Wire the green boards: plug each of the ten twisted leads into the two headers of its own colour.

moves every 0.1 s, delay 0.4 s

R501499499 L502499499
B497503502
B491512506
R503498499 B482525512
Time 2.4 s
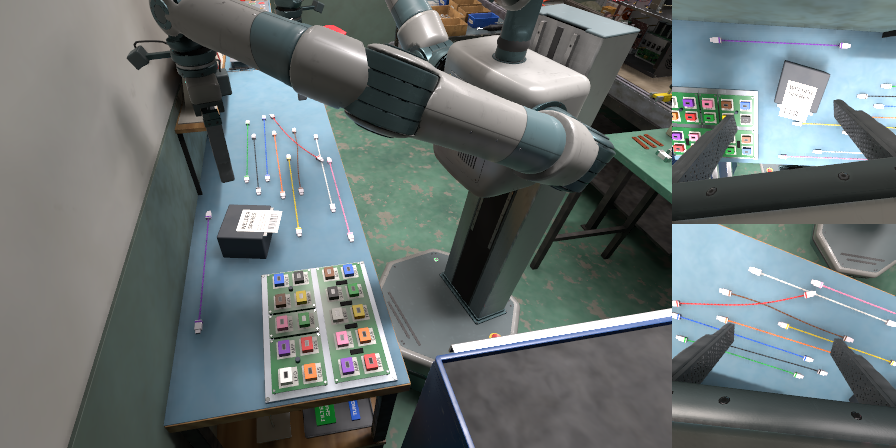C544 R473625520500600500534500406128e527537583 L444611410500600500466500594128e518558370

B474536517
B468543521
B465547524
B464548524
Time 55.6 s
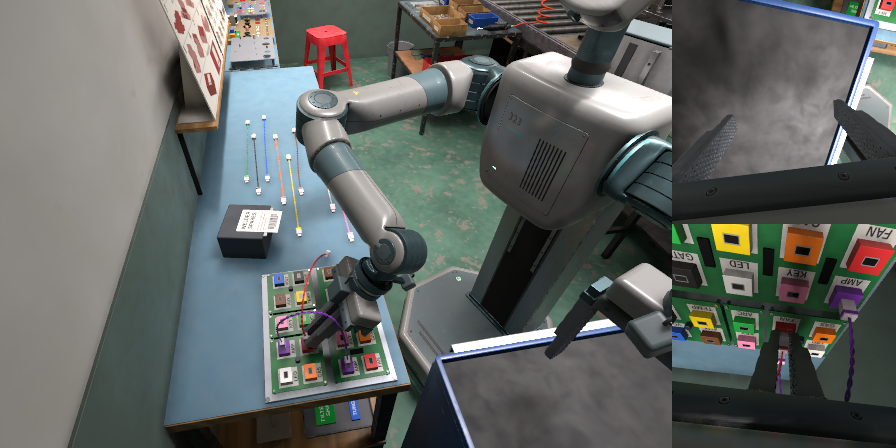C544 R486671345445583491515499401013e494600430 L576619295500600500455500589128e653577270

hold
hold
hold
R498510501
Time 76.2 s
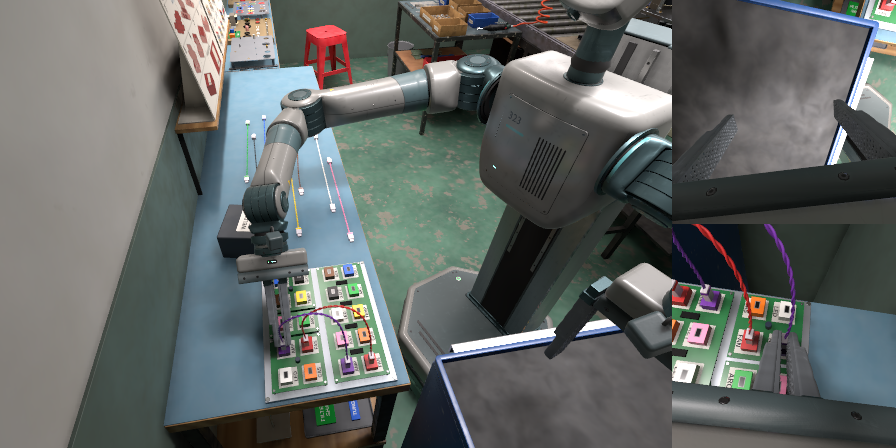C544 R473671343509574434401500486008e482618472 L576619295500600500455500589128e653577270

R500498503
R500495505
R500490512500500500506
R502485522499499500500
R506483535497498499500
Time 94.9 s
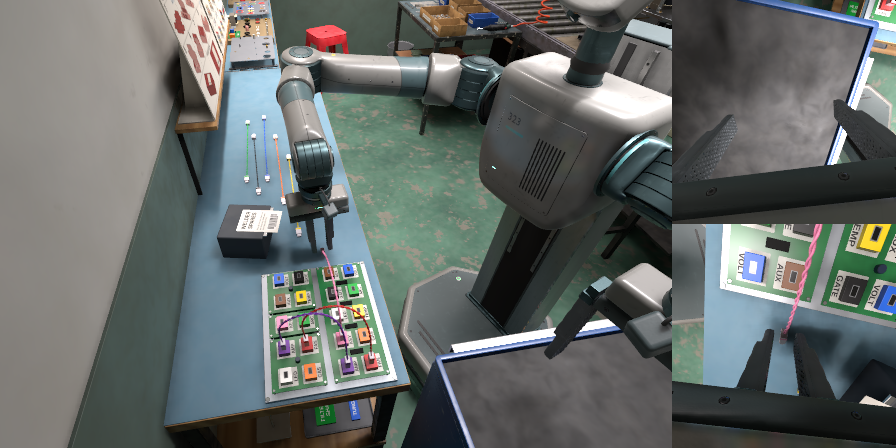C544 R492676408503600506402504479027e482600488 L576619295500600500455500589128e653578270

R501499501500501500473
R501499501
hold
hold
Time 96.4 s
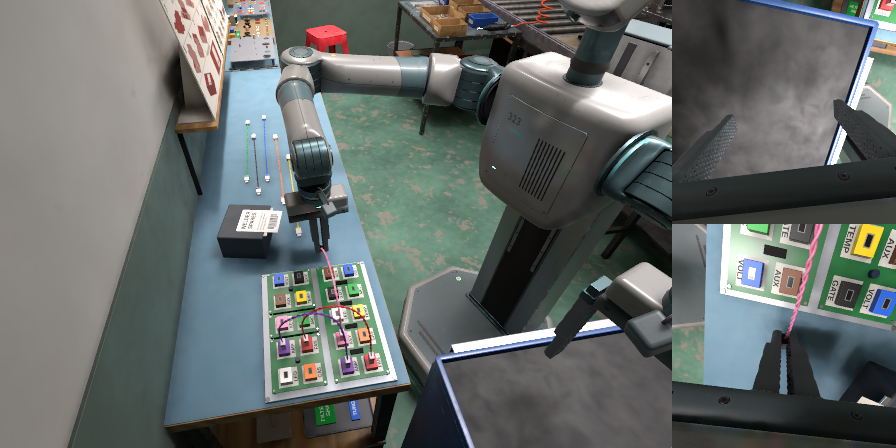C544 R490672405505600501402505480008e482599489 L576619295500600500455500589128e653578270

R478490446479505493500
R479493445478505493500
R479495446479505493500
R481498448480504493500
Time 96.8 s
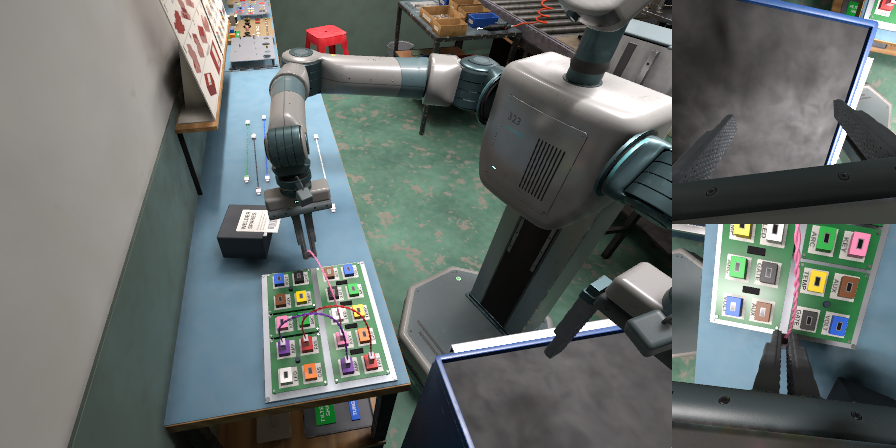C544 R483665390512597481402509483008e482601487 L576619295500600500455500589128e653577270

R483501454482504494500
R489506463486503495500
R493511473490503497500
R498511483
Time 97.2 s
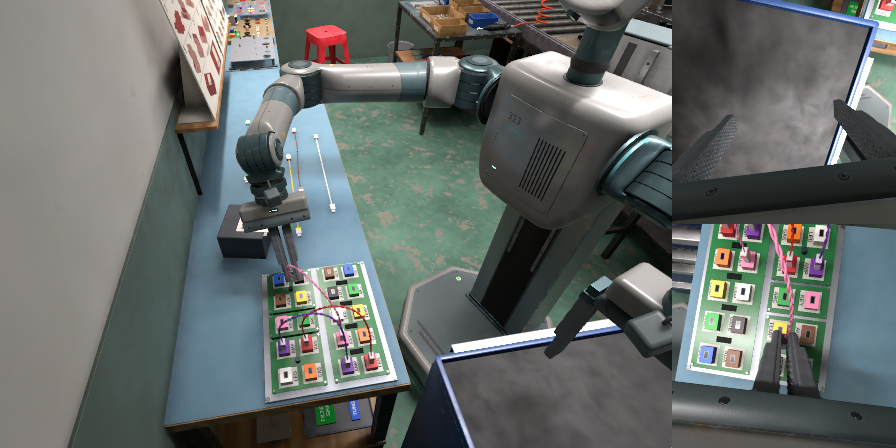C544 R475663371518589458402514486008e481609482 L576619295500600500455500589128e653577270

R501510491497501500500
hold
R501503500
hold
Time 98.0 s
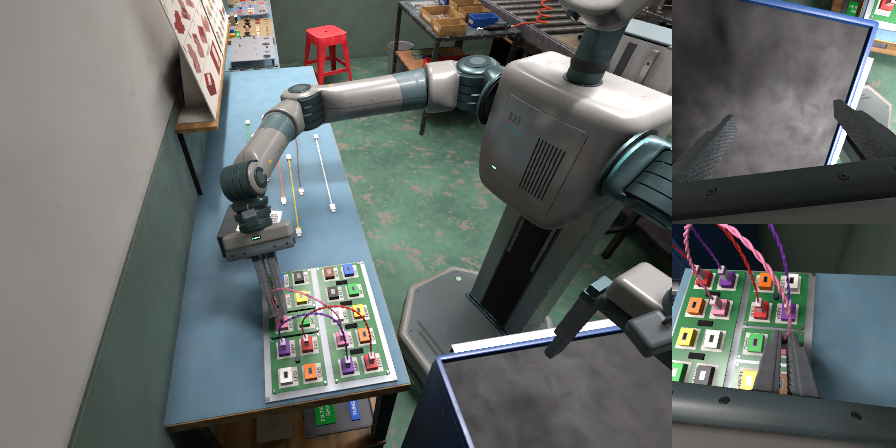C544 R471667357521579442402517487008e482618478 L576619295500600500455500589128e653577270

R500505501
R500506500
R500505498
R499503496500499501500
R499502496497499505500
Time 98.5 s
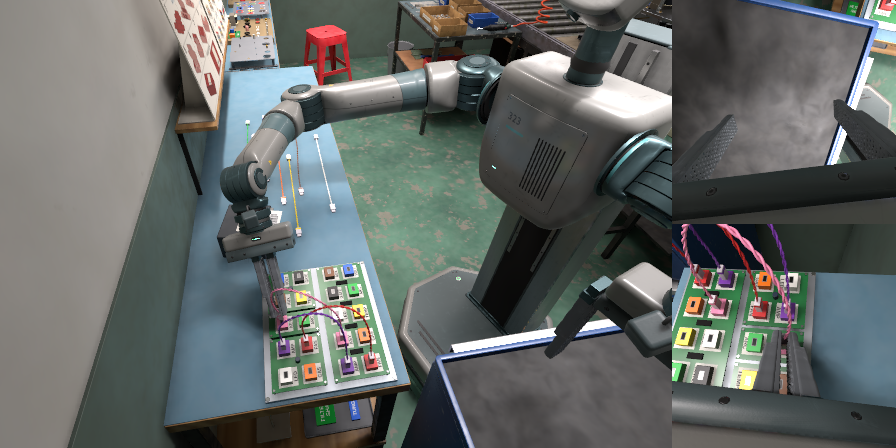C544 R471668357521579442402517487008e482619478 L576619295500600500455500589128e653577270

R500502498494500509500
R500502500491501512500
R501502501491501512500
R501504501493500509500
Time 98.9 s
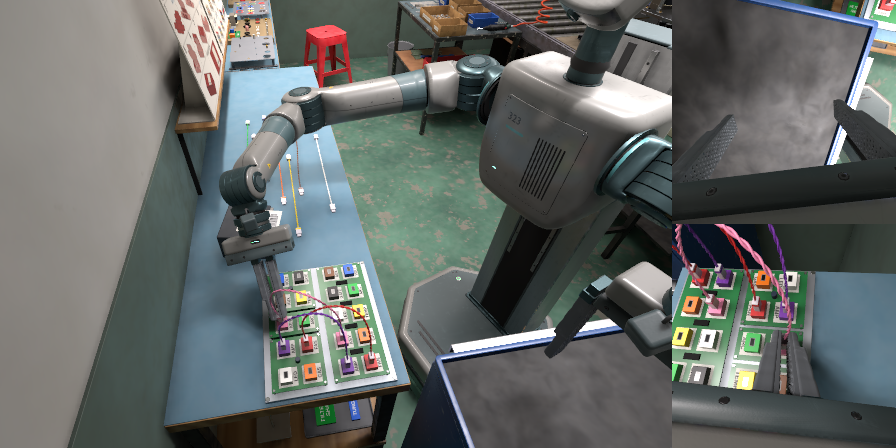C544 R470669356522578442402517486008e482619477 L576619295500600500455500589128e653577270

R501506501497500506500
R501507501
R501508501
hold
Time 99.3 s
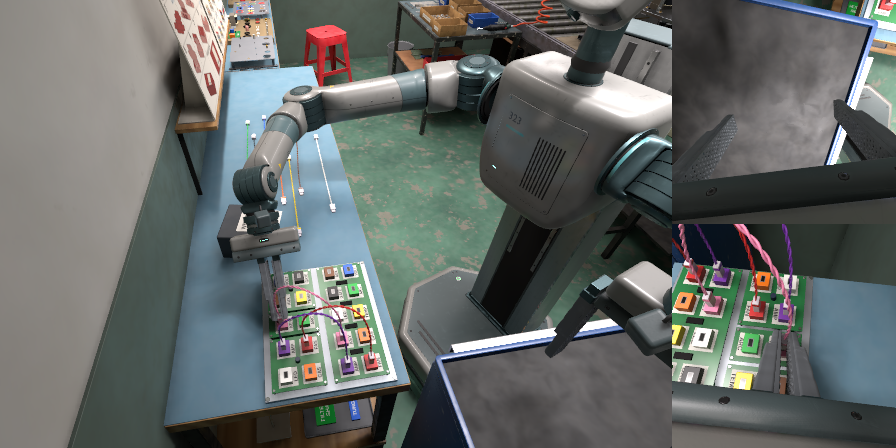C544 R471670356512575435401504486008e483621483 L576619295500600500455500589128e653577270

hold
hold
R501511499
R501514498502500500500
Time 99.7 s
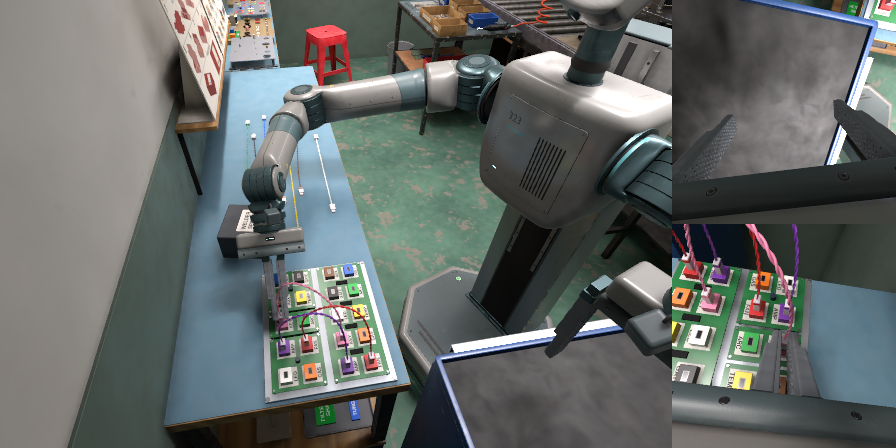C544 R471670356510574433401500486008e483622485 L576619295500600500455500589128e653577270

R501515498
R501512498
R501508499501500500500
R500504500500500500500
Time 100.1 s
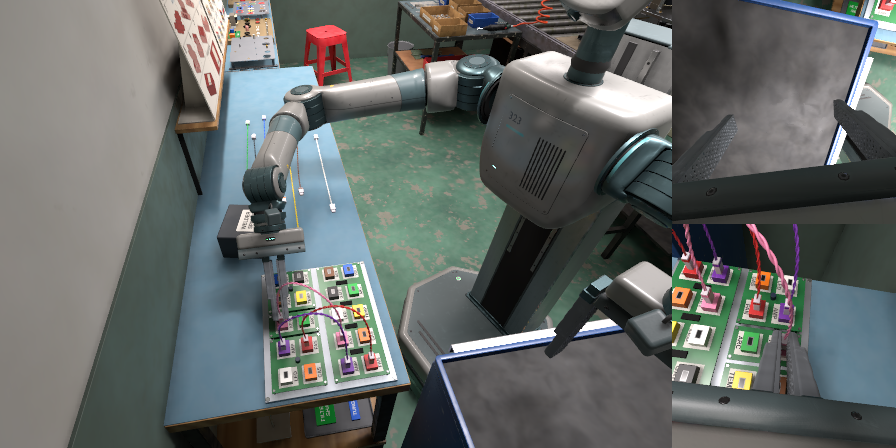C544 R471671356510574434401500486008e483622484 L576619295500600500455500589128e653577270

R500501501
R500498501
R500498501500500500500
Re499495498
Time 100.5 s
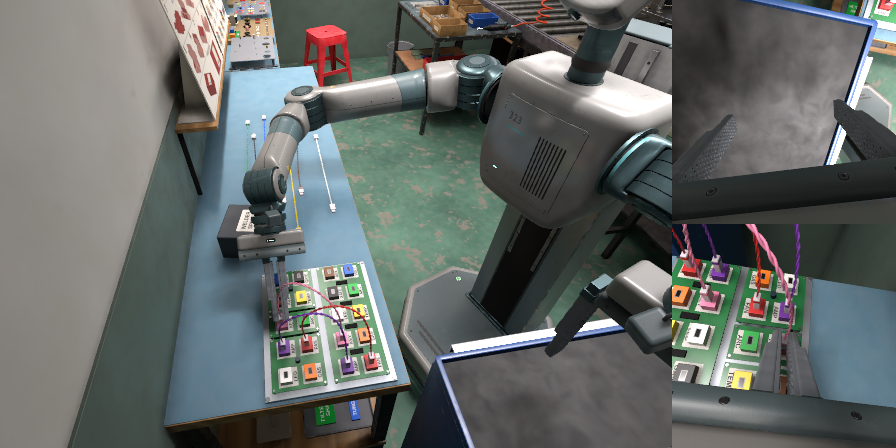C544 R471671356510574433401500485008e483623484 L576619295500600500455500589128e653577270

hold
hold
hold
hold
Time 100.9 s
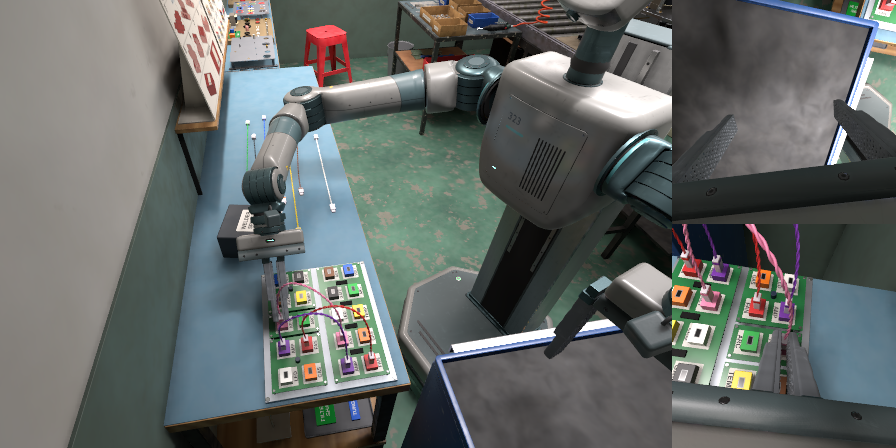C544 R471671356510574433401500485008e483622485 L576619295500600500455500589128e653577270

R500498501500500500513
hold
hold
hold
R501498502
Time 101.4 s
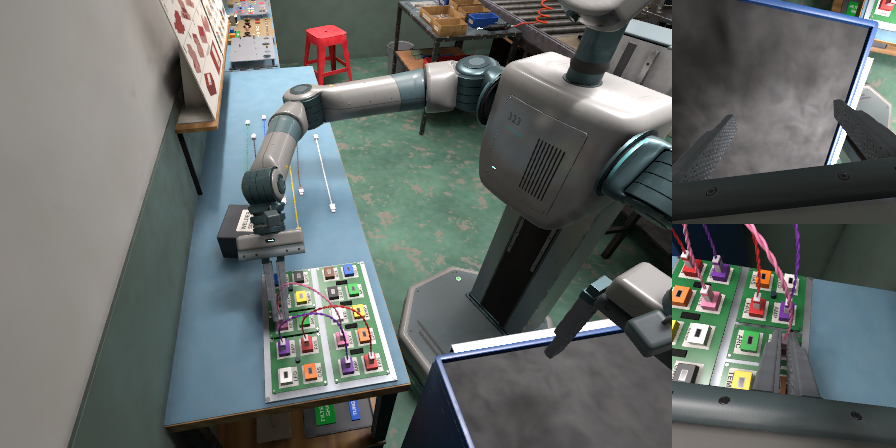C544 R471671356510574434401500485008e483621485 L576619295500600500455500589128e653577270

R501495505
R499490511499500500506
R496483520
R491477531498500500500
R488473542497500500500
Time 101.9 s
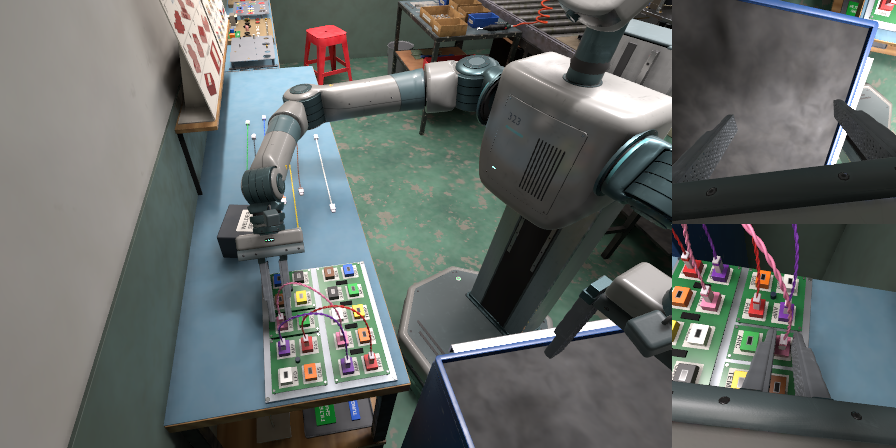C544 R471670357510574434401501485021e482621485 L576619295500600500455500589128e653577270

R484472550496500499500
R482473555496499499500
R481474557496499499500
R483477558496499499500
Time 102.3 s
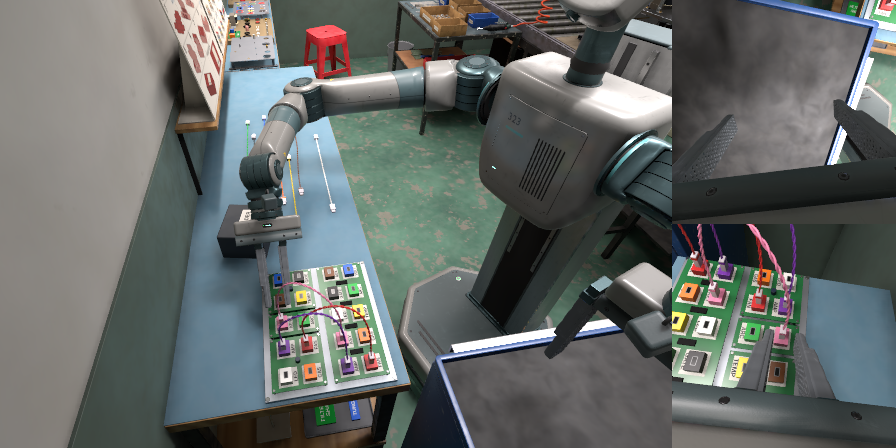C544 R469664365510573432401500485027e483618494 L576619295500600500455500589128e653578270

R487483559496499499500
R491489561496500499500
R495496563496500499500
R498499564496499499500
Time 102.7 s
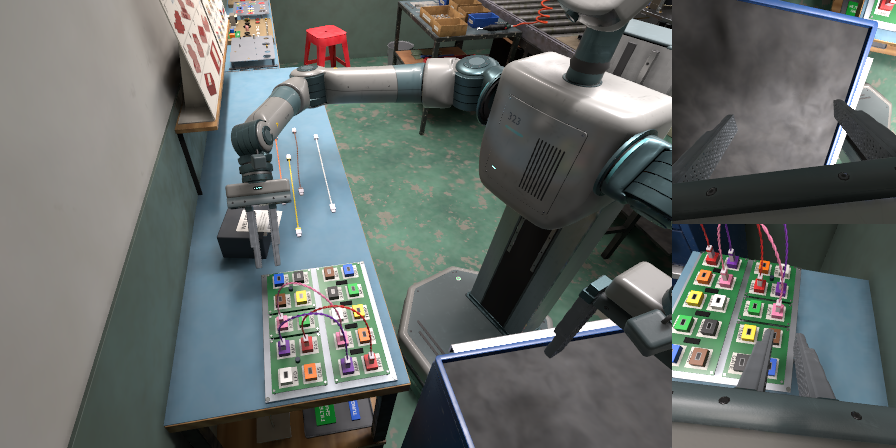C544 R463655384511569429401500485027e487617512 L576619295500600500455500589128e653578270

R500502565496499499500e527500552
R501503565496499499500
R501504565496499499500
R501504565496499499500
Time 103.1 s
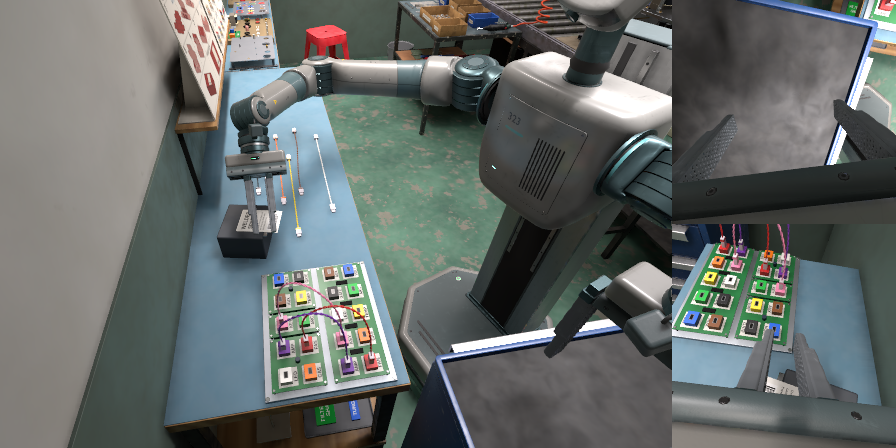C544 R461653405511566426401500485027e494618530 L576619295500600500455500589128e653578270

R501504565496499499500
R500503565496500499500
R500505564497500499500
R500509563497500499500
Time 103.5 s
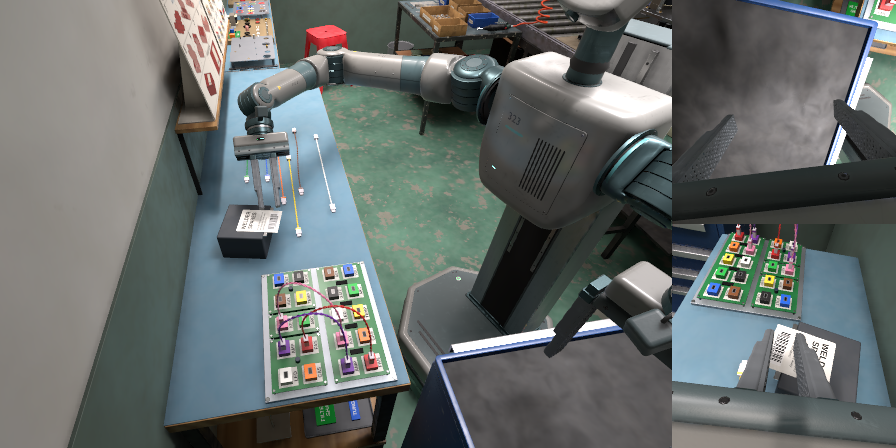C544 R461654427513562422401500484027e505618547 L576619295500600500455500589128e653578270

R500515560
R500522557499499500500
R500528549
R500531537
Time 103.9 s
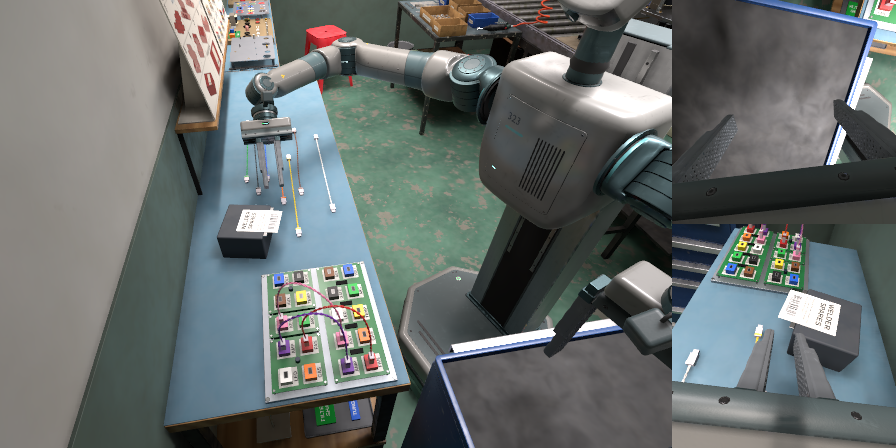C544 R461656449513558420401500484027e517615560 L576619295500600500455500589128e653578270

R501529523
R502523510
R502514503500500500500
R502507500
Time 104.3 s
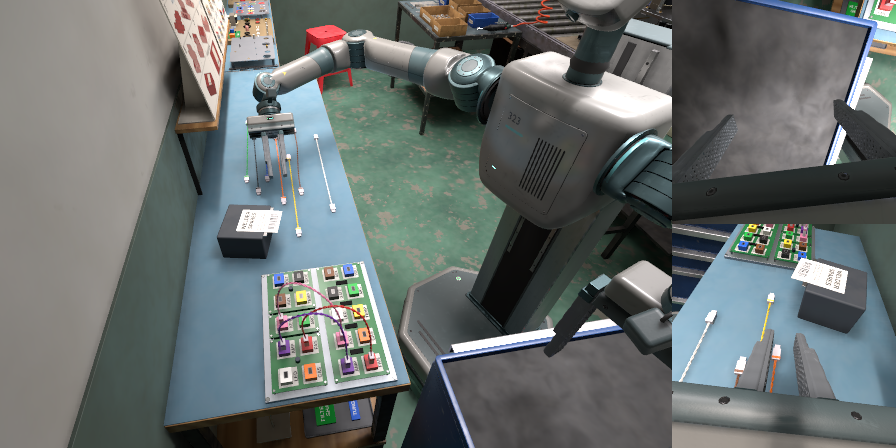C544 R461665467514557419401500483027e524614566 L576619295500600500455500589128e653578270

hold
hold
hold
hold
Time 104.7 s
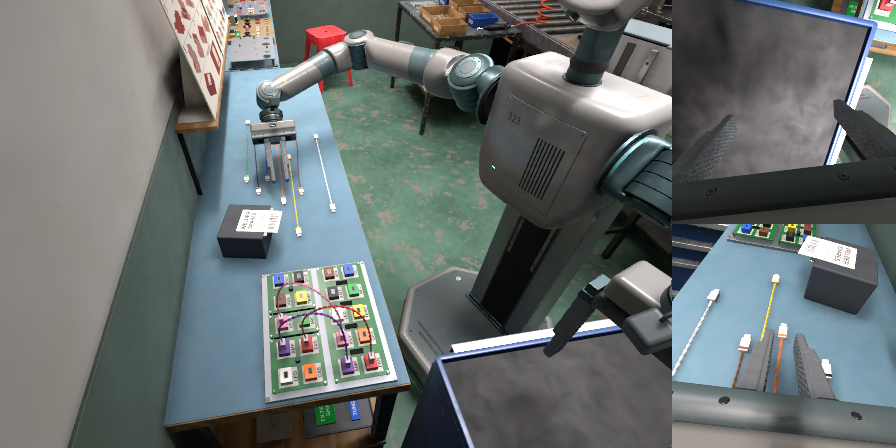C544 R462671469514557419401500483027e524615566 L576619295500600500455500589128e653578270

hold
R501499499
R501498498
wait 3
R502502495
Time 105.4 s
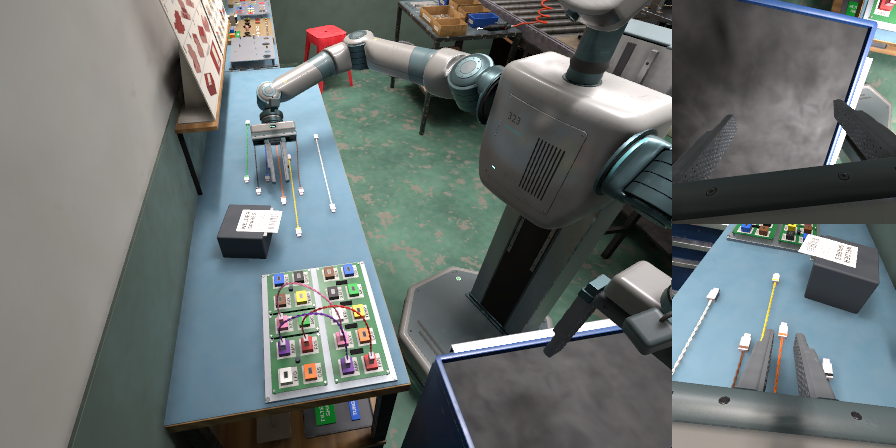C544 R462672469514557419401500483027e524615566 L576619295500600500455500589128e653577270

R503505490
R505510482500501500500
R506513478
R506515478500502500500
R505514482
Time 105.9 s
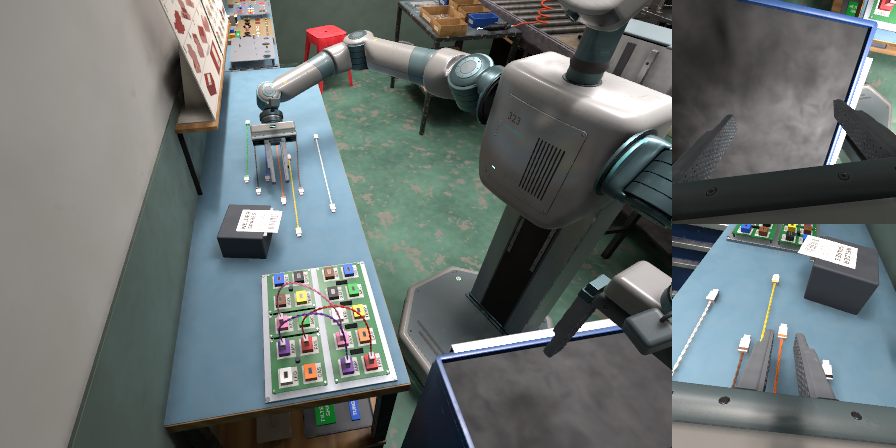C544 R462672468514557419401500483027e524615565 L576619295500600500455500589128e653577270

R503511489
R502507495e497501497
R501504499
hold
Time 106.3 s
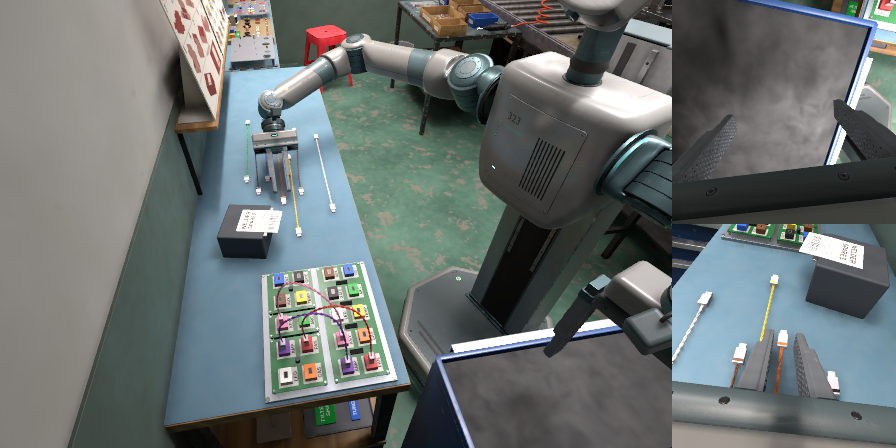C544 R463677461513557419401501484027e522618564 L576619295500600500455500589128e653577270

hold
hold
R501499500500500500473
hold
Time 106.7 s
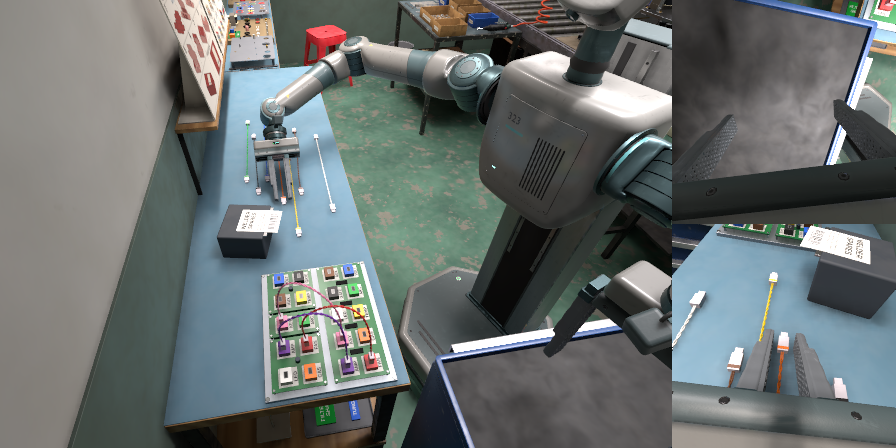C544 R464679459513557419401500485027e521618563 L576619295500600500455500589128e653577270

hold
hold
hold
hold
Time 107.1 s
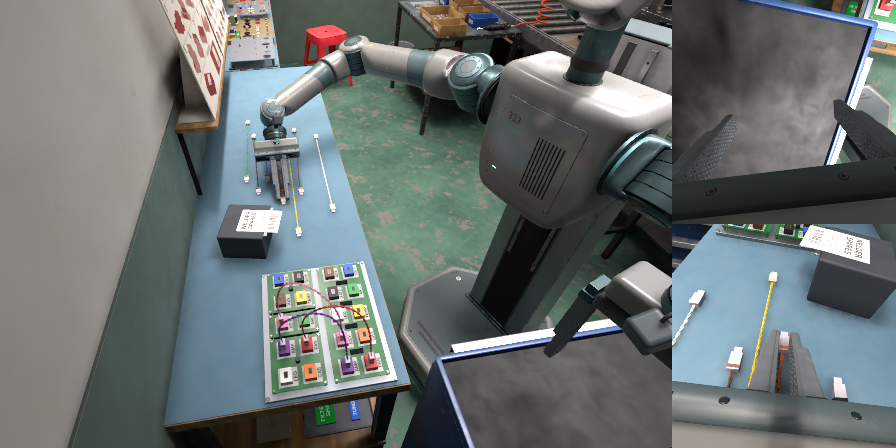C544 R463679459512557419401500485013e521618563 L576619295500600500455500589128e653577270

R501495500
R502489498501500501500
R507481492502498504500
R514476483504496507500
R523475471506493511500
R531477460507490514500
R536479453508489517500
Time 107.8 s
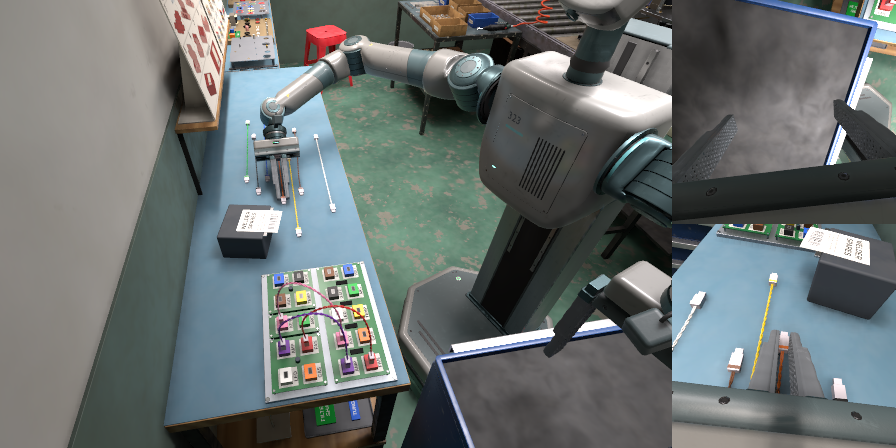C544 R464678459512558419401500485013e522617563 L576619295500600500455500589128e653577270

R538480451509488518500
R538482450509488519500
R536484448509488519500e468502467
R532487446509488519500
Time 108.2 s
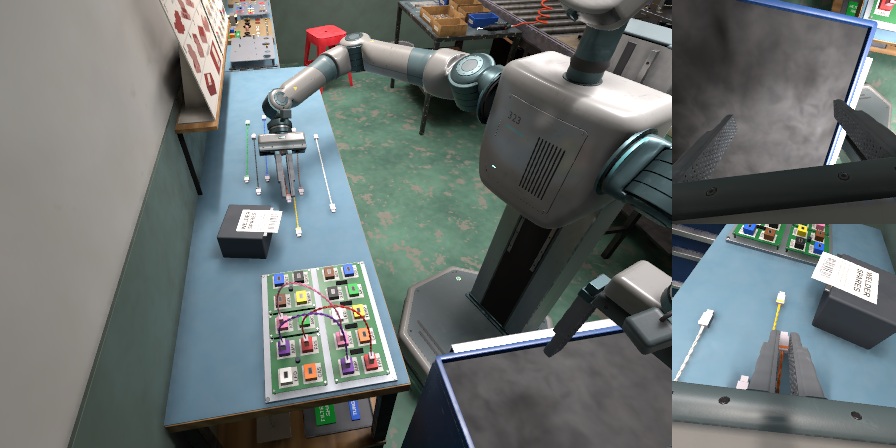C544 R471670448511565425404489476013e519616562 L576619295500600500455500589128e653577270

R529490444510488519500
R526493443510488519500
R525494442510488519500
R525495442509488519500
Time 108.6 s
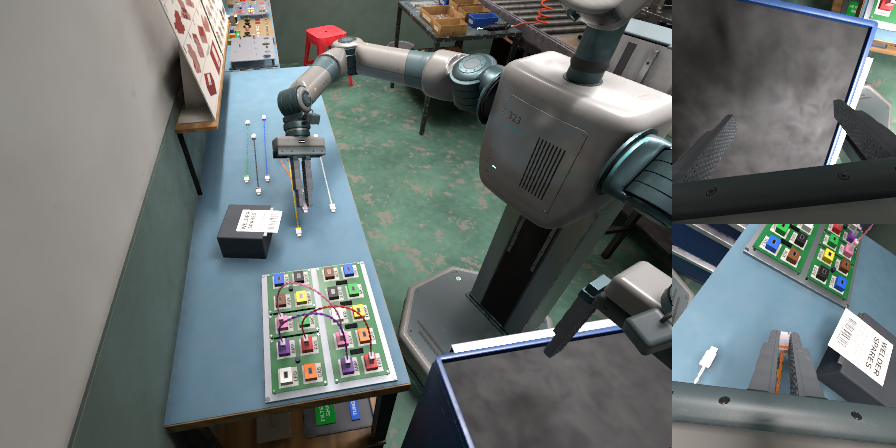C544 R483665431506575434412472461013e510616552 L576619295500600500455500589128e653578270

R525494442509488519500e462494414
R525494443509488519500e467489411
R524494445510488519500
R523495450510488519500
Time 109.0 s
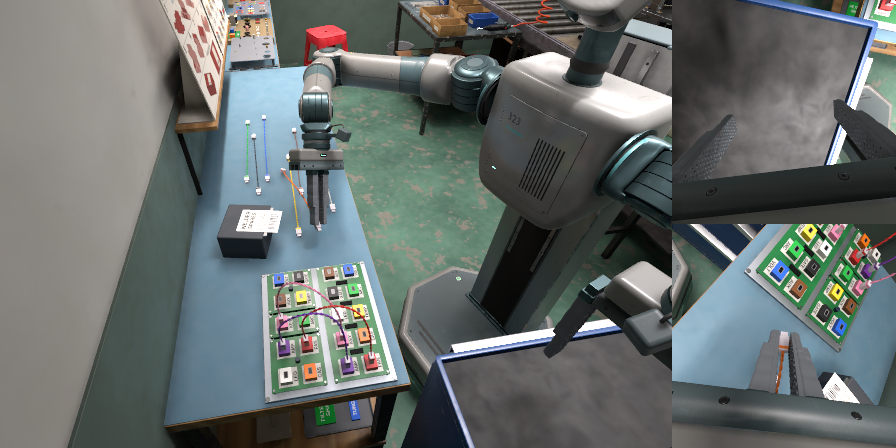C544 R492662411497583444427460445013e494618529 L576619295500600500455500589128e653578270

R522494456510488519500
R520494463509488519500
R519494468509488519500
R518493471510488519500
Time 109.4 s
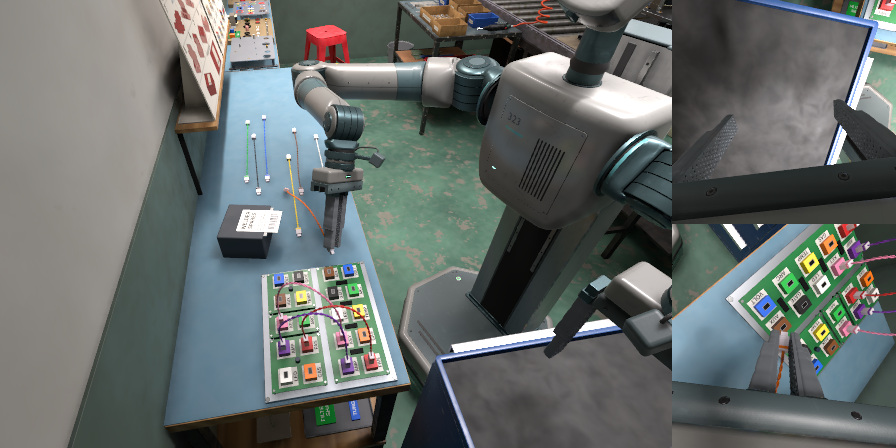C544 R499661391486587453445454430013e483614499 L576619295500600500455500589128e653578270

R518493472510488519500
R519493472510488519500
R518494472510488519500
R518494472510488519500
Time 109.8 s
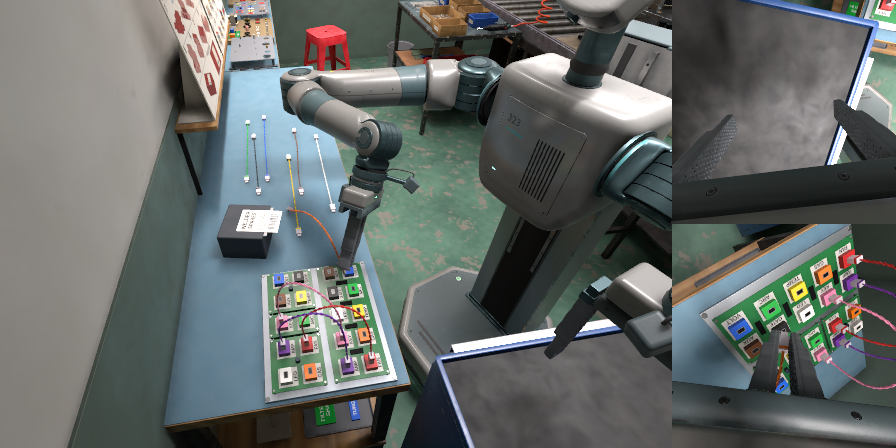C544 R506659378472588461467453418013e481607474 L576619295500600500455500589128e653578270

R518494472510488519500
R517494472510488517500
R516496473510489515500
R511501475511490508500
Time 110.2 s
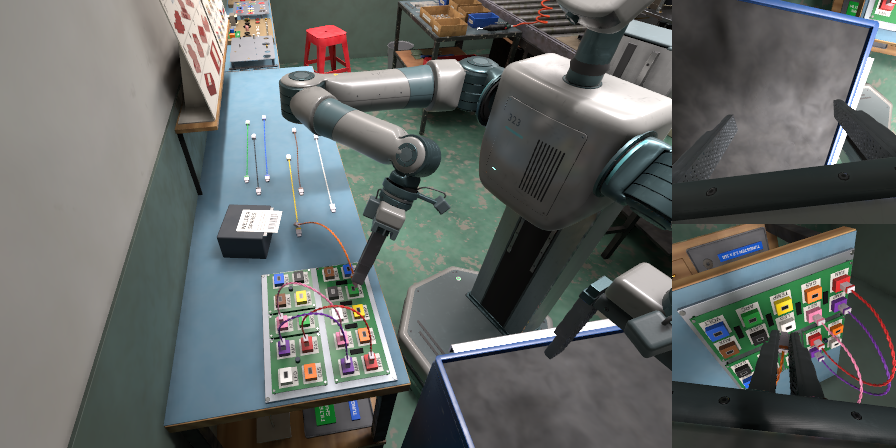C544 R512657368458585467489459409013e485600452 L576619295500600500455500589128e653578270

R505508478513492501500
R498514480514495493500
R494519483515497489500
R493522487512498490500
